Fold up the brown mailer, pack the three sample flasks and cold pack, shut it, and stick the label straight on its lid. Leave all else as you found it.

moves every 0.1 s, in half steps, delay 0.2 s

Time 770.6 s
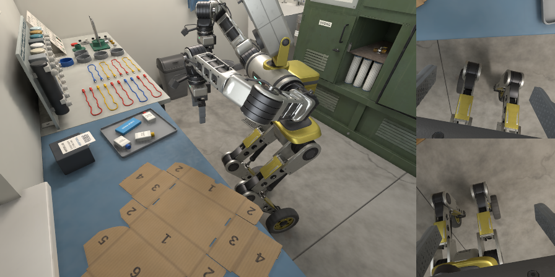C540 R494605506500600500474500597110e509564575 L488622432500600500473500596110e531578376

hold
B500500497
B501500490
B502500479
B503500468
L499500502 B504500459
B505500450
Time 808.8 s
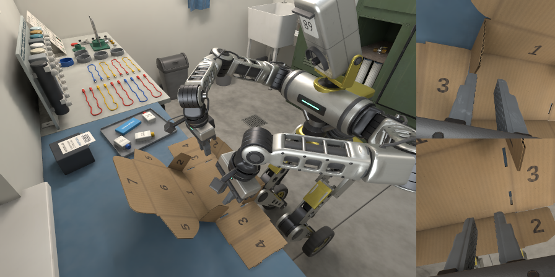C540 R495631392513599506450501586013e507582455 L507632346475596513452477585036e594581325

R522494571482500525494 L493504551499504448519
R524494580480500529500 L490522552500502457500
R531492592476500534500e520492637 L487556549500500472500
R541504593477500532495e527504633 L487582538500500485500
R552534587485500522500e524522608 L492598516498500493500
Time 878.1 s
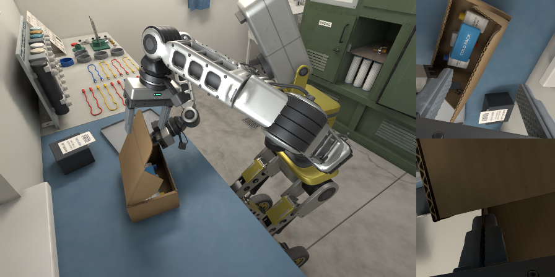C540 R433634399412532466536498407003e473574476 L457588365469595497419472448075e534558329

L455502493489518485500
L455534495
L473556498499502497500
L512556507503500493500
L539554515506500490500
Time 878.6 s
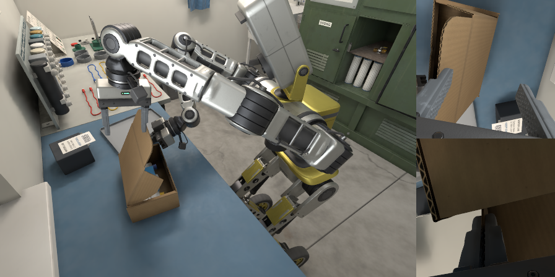C540 R433634399412532465536498407003e473575476 L445592364482598492409480462075e520564348

L539560515506500490500
L524572509504500491497
L506576502
L485572494501498498490
L470566488
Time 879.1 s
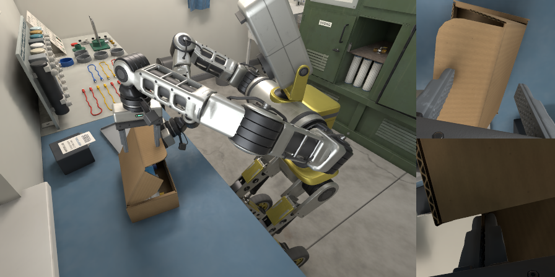C540 R433634399411531465536498407003e473575476 L452608367490599496408489462071e520568337

L466550487499500502500
L481526493
hold
hold
L511496504501502496500
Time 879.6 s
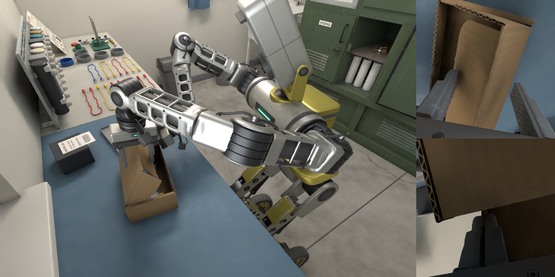C540 R433634399411531466535499406003e473575476 L448619365491600497408491462062e517574336

R501498498499500502518 L524490509504504491500e506490500
L522490509504502491500
R507502503499500497505 L511496504503500493504
R537504516505500481500
R568504529514500465500e528460532 L502502501501500498500
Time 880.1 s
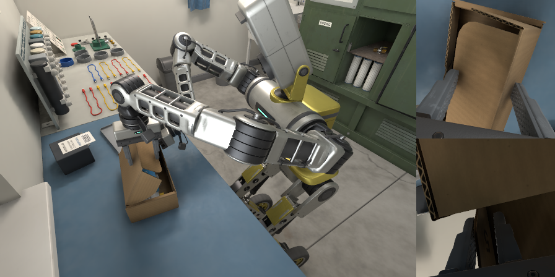C540 R433633399411531466535499406022e473575475 L452618367497600499407497463063e518573336

R586502534519500452500e541448538 L504504501501500498500
R582502537522500444500e543452543 L506508502
R549500545518498453500e538474558 L511520504501500496500
R509498555513498466500e523506573 L515532506501500496510
R478498573508498480500e515544598 L513538505
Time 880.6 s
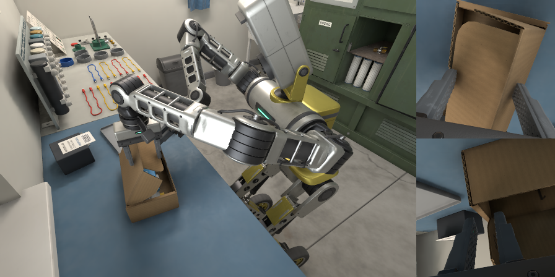C540 R451634407430566473535499406022e481565484 L453618367499600500407499463067e517574336

R457494582507492494506e514572613 L507538503501500498518
R434492558510470513500e512580595 L504532501499500502500
R421488525516454526500e508566561 L500528500499500504504
R448492507514466520500 L495524496496500509500
R482498502 L491520494494500515490
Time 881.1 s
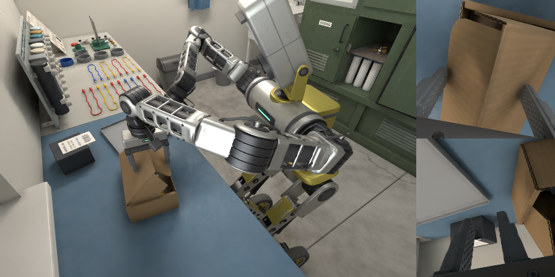C540 R441632423438572470549506413028e486577509 L455626369499600500407499463090e518576333

L491514494493500517500
L493510497495500513490
L493506497497500507500
L498504499499500502497
hold
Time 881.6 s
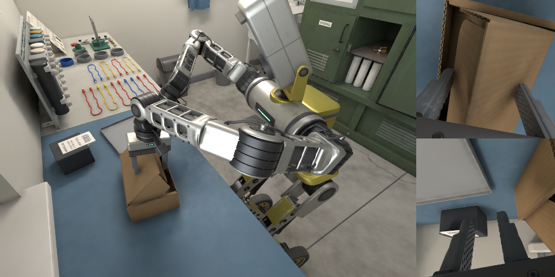C540 R437631424436569466557513419028e486582512 L454629368486599495408486464072e520575329

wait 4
R499500497
hold
hold
R500502500
hold
hold
L499498502503500493500
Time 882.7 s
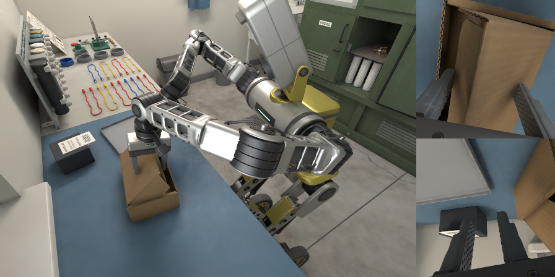C540 R437632423436569467557513419028e486582512 L453630368486599495408485464070e520575329

L501496503506500485503
L501496503504500489500
L501502503
L503512503496500511497
L507524505491500522496
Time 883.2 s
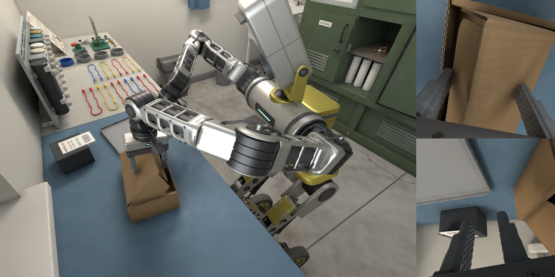C540 R437632423436569467557513419028e486582512 L454629368492600497407492463074e519576331

L509522504493500517500
L509518504
L507516503
L507516503501500496500
L507516503504500491500
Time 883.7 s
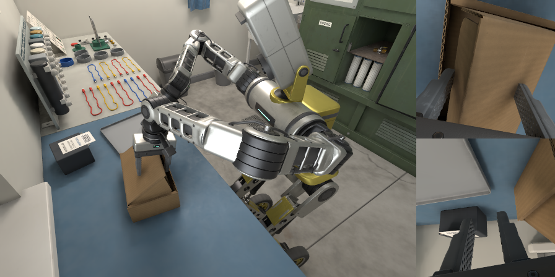C540 R437632424436569467557513419028e486582512 L455632369480598493409479464071e522574328

L507514503505500487500
L507510503504500489500
L506508502504500491504
L506506502
hold
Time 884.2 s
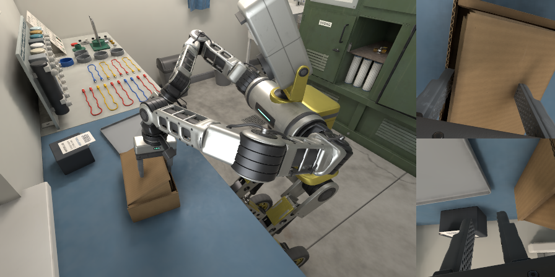C540 R437632424436569467557513419028e486582512 L456634369485599495408485463072e521575327

hold
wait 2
R465494495507474516505 L509508504503500493505
R431488490515446532510e501534520 L517512507504500489509
R418486489520436538500e500532517 L515514506505500483500
R421486488518438537504 L511512504508500480503
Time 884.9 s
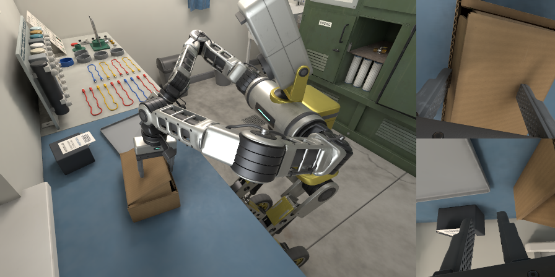C540 R434631423436567463562517423032e486583513 L458634370488599496408487463078e521576328

R431490490515446534500 L509512504508502480500
R443494493514456529500 L507510503507502483500
R449494497514460529500 L505508504506500485503
R449498504513464533500e487524495 L505508504504500489500
R445506513513466537500e486550503 L504510501504500491500
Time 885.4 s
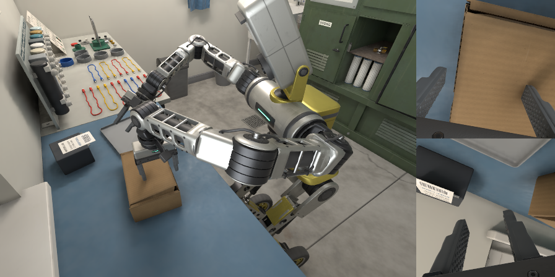C540 R415628420442556440581549467042e485587513 L460637371502600501407503463089e518579329

R444510517514468540500e484566502 L504512501503500493500
R445510519516468543500e487572501 L504510501502500494500
R447510520516468543500e485574494
R446512522516468543500e486578486 L502496501501500496494e497506501
R443512519517468545500e482578474 L498470499503500499500e503484508
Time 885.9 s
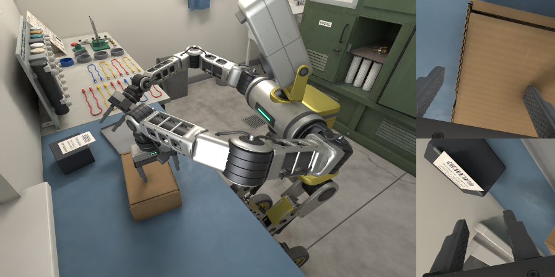C540 R400630423446545429565576499042e481600513 L461638371508600504408509463093e517581330

R443514519516468547500e477572461 L493446495504500501467
R463508513510476534500e485548468 L478440485507500509500
R484504507 L462452472511500517470
L454458465513498522500
L452460464514498525471
